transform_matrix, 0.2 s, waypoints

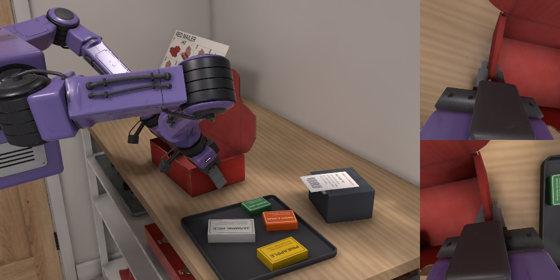R 519 -112 25, 49 -2 -87, -5 -100 -1, 14. L 531 127 25, 49 -2 -87, -4 -100 -1, 14. Base. Camera -72 -1025 596, 49 78 -39, 84 -54 -3
right matrix: 0.869 -0.048 0.493 0.519 -0.045 -0.999 -0.019 -0.112 0.494 -0.006 -0.870 0.025; gripper: 0.014
left matrix: 0.869 -0.043 0.494 0.531 -0.040 -0.999 -0.016 0.127 0.494 -0.006 -0.870 0.025; gripper: 0.014
base: 0.000 0.000 0.000

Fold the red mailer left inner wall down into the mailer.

right matrix: 0.867 -0.065 0.495 0.518 -0.058 -0.998 -0.030 -0.143 0.496 -0.002 -0.868 0.021; gripper: 0.012
left matrix: 0.864 -0.060 0.501 0.531 -0.053 -0.998 -0.028 0.095 0.502 -0.002 -0.865 0.024; gripper: 0.012
